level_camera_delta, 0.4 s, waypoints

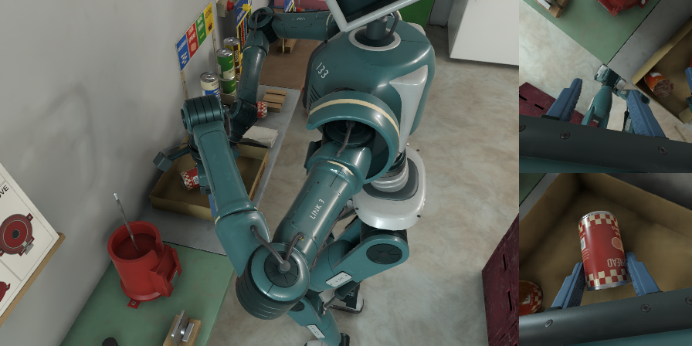R -182 858 855, -57 76 -31, -48 0 88, 53. L -109 647 575, -1 100 0, -17 0 99, 61. Base. Camera 1692, -2 71 70, 100 3 0

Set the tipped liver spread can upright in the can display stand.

R500461500478528490489 L500500500 B500500500
